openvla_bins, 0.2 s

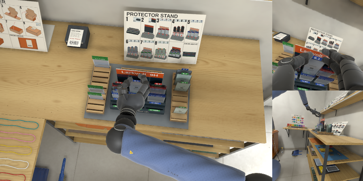R -2 -42 1111, 15 -69 71, 96 -6 -27, 27, tips 0 -26 176, 15 22 178, -15 25 179. Base. Camera 2200, 0 -36 -93

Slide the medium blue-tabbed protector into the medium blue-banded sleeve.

127 132 136 128 128 128 19 128 128 128 128 128 128 128 128 128 128 128 128
